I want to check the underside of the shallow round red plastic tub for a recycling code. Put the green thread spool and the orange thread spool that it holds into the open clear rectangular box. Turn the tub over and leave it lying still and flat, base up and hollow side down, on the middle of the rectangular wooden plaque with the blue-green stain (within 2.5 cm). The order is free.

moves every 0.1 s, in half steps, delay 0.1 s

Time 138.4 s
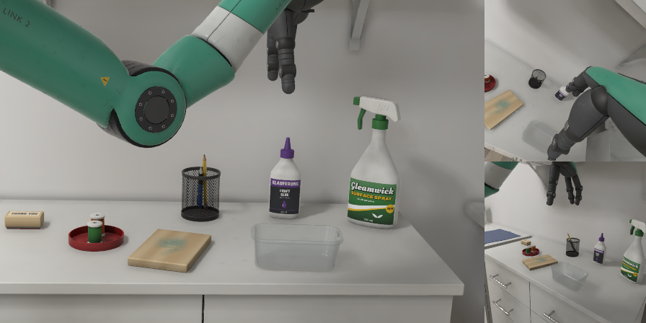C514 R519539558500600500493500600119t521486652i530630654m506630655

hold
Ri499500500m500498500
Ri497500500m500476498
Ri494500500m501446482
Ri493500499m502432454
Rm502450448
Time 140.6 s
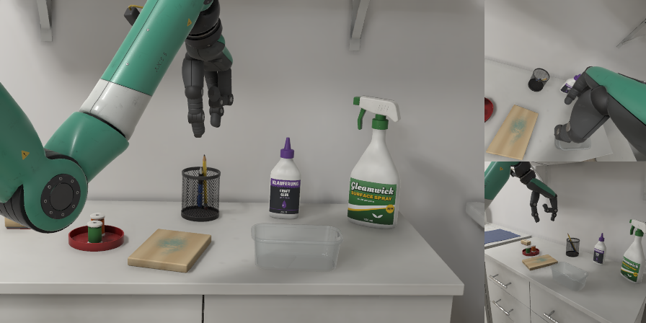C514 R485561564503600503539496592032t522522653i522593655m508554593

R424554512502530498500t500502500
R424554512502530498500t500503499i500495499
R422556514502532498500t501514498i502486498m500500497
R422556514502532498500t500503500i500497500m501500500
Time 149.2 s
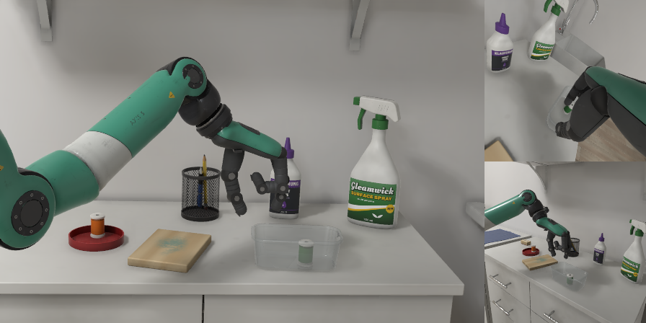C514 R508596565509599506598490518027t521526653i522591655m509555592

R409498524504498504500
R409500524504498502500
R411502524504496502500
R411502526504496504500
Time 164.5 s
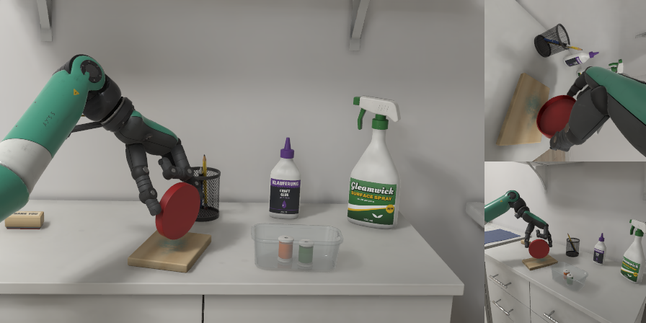C514 R475595565546582466559500581066t522500654i521616655m509555582

R512508497491498487500
R506508497493500491500
hold
hold
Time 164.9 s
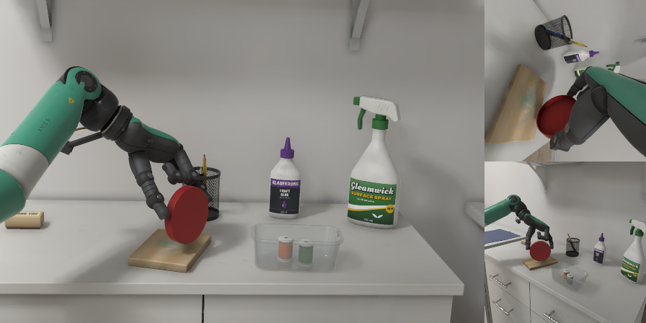C514 R477597564553575462558500581066t522500654i521616655m509555582

hold
R500508500
R500516498502500502500
R500520498
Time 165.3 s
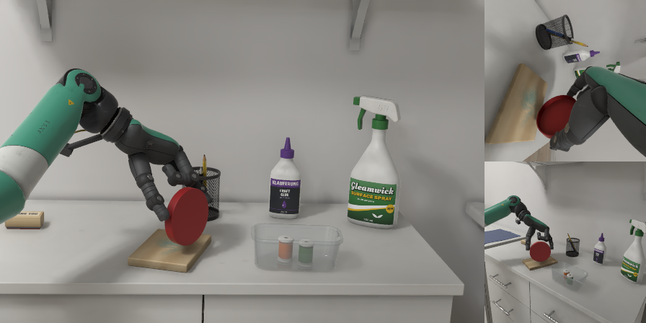C514 R477599564553576462558500581066t522500654i521616655m509555582

R500518498505500507500
R502510498510500515500
R504502496516500522500
R507502495519500526500
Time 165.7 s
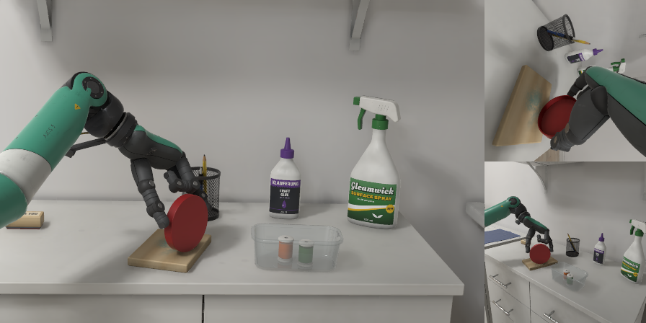C514 R478601564545583468558500581066t520500654i520616655m509555582

R507502495521500530500
R507502495521500530500
R507502495521500530500
R505500494521500530500
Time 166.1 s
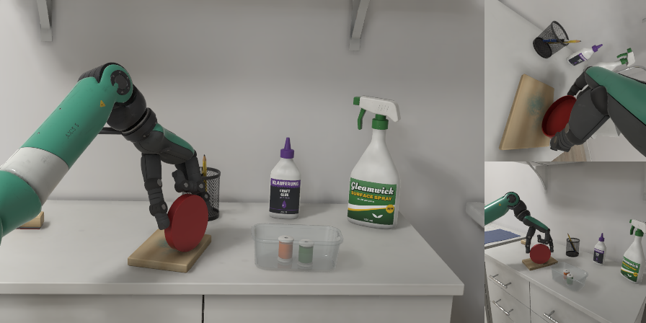C514 R478601563528594480558500581066t521500654i520617655m509555582

R505500494521500528500
R507502493521500528500
R507502493521500530500
R507502495521500530500
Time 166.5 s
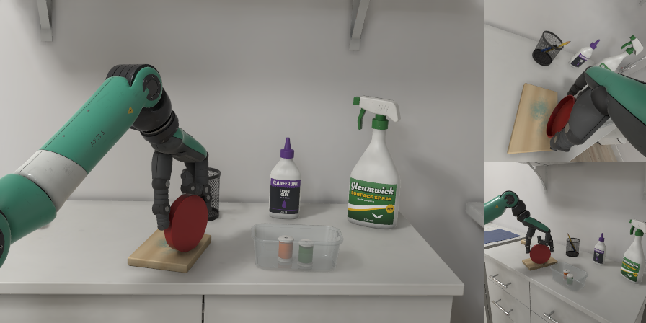C514 R479601563507600496558500581066t521500654i520617655m509555582

R505502494521500530500
R505504494521500530500
R507504495521500530500
R507504495521500530500
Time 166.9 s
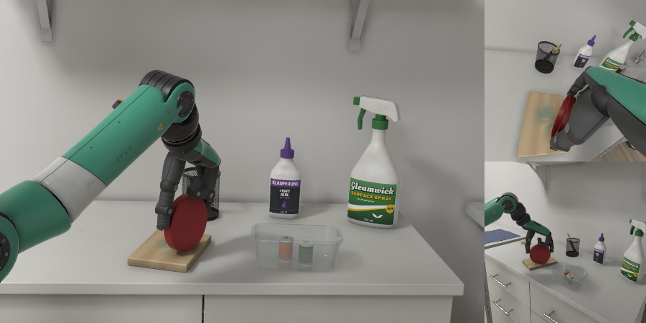C514 R479601563481597514558500581066t522500654i521617655m509555582

R505504494523500531500
R505506494521500530500
R504504496519500526500
R502502498509500513500
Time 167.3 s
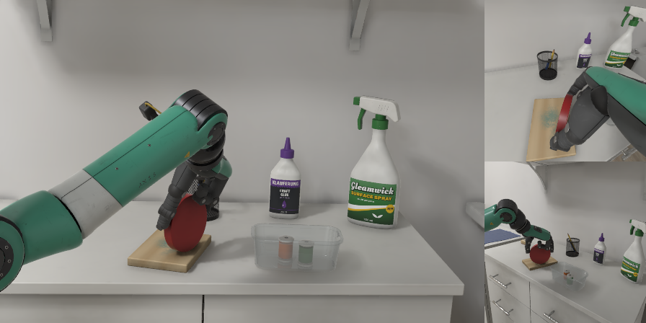C514 R479601562461588528558500581066t522500654i521617655m509555582

R498500500498500498500
R498500502491500489500
R498498502489500487500
R496496502493500491500
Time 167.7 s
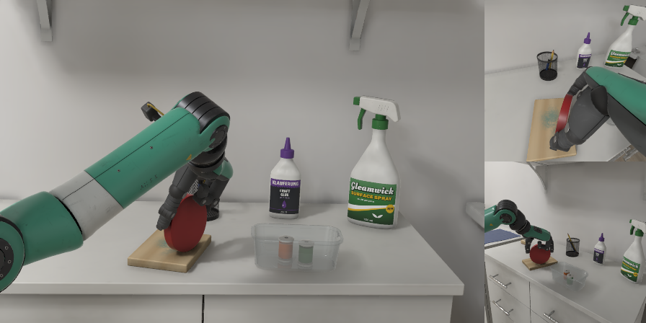C514 R479601562465590525558500581066t522500654i521617655m509555582

R498492502496500496500
R496488504497500494500
R493486505493500489500
R489492509486500482500
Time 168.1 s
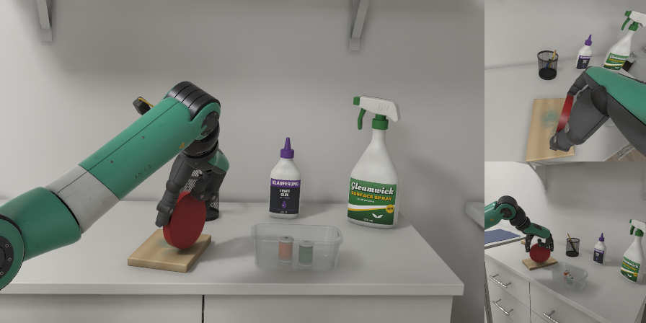C514 R479599563470593522558500581066t522500654i521617655m509555582

R485496512481500476500
R480498514479500472500
R483500512479500472500
R483502512479500472500
